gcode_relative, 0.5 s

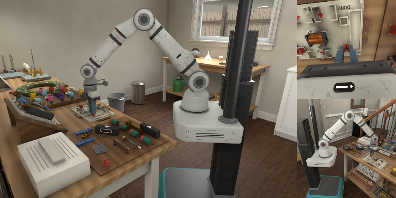R 617 50 33, 0 1 -100, -71 70 0, 15. Base. Camera 257 1040 459, 5 -94 -33, -100 -6 0

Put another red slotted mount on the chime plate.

G91 G1 X0.3 Y0.0 Z-4.8 A0.0 B0.0 C0.0 S0.0
